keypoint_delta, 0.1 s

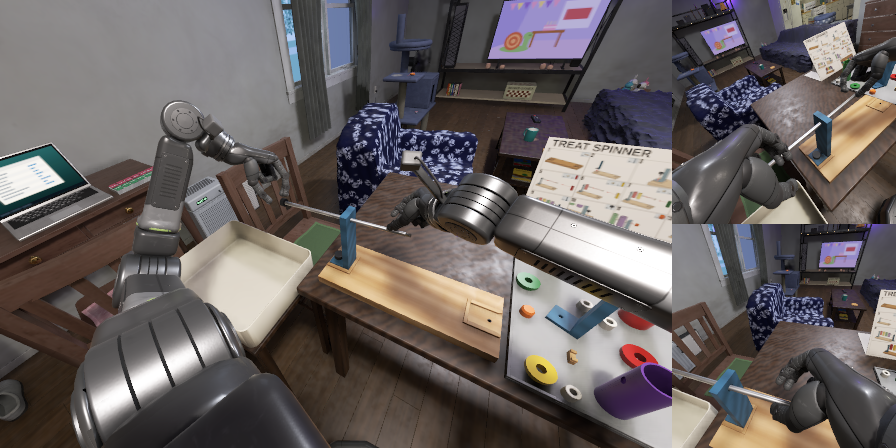R 107 343 403, -52 79 31, 51 0 86, 25, tips 15 27 124, 24 67 126, 6 66 125, -10 40 66, -22 39 60. L -164 308 478, 24 94 -25, -71 0 -70, 26, tips 15 -26 124, 24 -67 126, 6 -67 126, -10 -41 66, -21 -39 60. Base. Head 46 37. Camera 582, -4 65 76, 100 7 0

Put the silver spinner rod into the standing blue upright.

R500524501497498496501498504t500500500i500500500m500500500r500500500l500500500 L500500500497501497503501504t500500500i500500500m500500500r500500499l500500500 B500500500 E500500
